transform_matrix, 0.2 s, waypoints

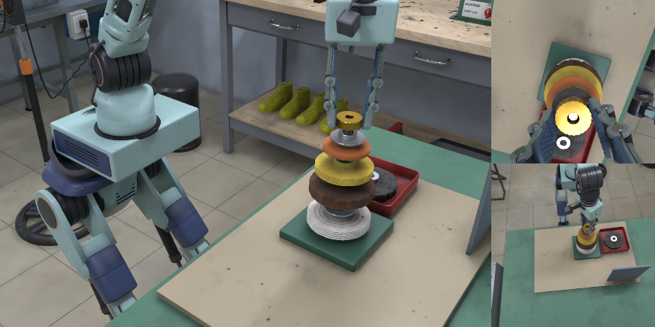R 578 4 253, 0 1 -100, -85 -53 0, 40. Base. Camera 922 -691 630, -53 67 -53, 78 62 0
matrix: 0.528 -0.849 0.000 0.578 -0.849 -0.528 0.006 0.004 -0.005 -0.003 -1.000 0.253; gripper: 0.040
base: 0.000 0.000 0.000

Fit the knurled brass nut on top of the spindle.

matrix: 0.102 -0.995 0.003 0.578 -0.995 -0.102 0.005 0.003 -0.005 -0.003 -1.000 0.252; gripper: 0.030
